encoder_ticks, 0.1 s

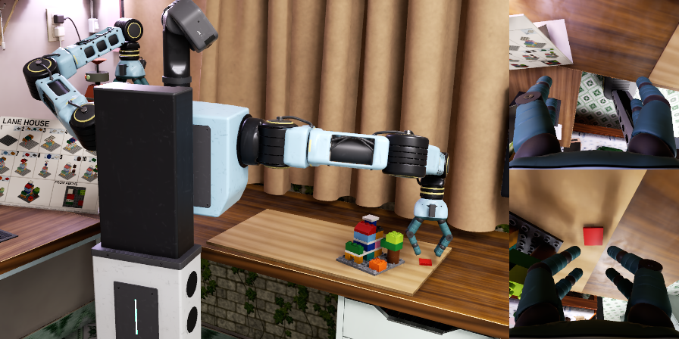R joints 84 88 -101 85 -91 84 -101, 357 -559 807, -19 -3 -98, 15 -99 0, 36, tips 19 -26 131, 19 26 131, -19 26 130, -19 -25 131. L joints 127 62 -101 90 108 -112 120, 452 349 1106, 0 0 -100, 0 -100 0, 112, tips 19 66 131, 19 -66 131, -19 -66 131, -19 66 131. Torso joints 631. Base. Camera -1283 -651 1453, 91 32 -27, 33 -94 1
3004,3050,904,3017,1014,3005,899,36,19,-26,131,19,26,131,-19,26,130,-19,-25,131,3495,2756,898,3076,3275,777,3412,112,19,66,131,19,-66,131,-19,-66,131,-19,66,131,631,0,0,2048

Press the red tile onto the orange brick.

3004,3050,904,3017,1014,3005,899,22,19,-18,129,19,14,127,-19,14,127,-19,-13,127,3495,2756,898,3076,3275,777,3412,112,19,66,131,19,-66,131,-19,-66,131,-19,66,131,631,0,0,2048
